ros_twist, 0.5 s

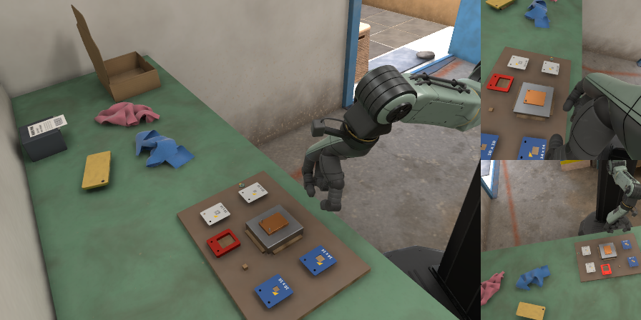R 463 68 120, 25 35 -90, 8 -94 -33, 30, tips 22 22 130, 22 90 132, 8 53 90, -13 48 80. Camera 651 558 657, -7 -78 -62, -98 18 -11

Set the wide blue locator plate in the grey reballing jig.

twist: {linear: {x: 0.017, y: 0.063, z: -0.089}, angular: {x: -0.35, y: -0.40, z: 0.27}}
gripper: {position: 0.031}
thumb: {thumb_x: 0.000, thumb_y: 0.000, thumb_z: 0.000}
index: {index_x: 0.000, index_y: 0.000, index_z: 0.000}
middle: {middle_x: 0.000, middle_y: 0.000, middle_z: 0.000}
ring: {ring_x: 0.000, ring_y: 0.000, ring_z: 0.000}
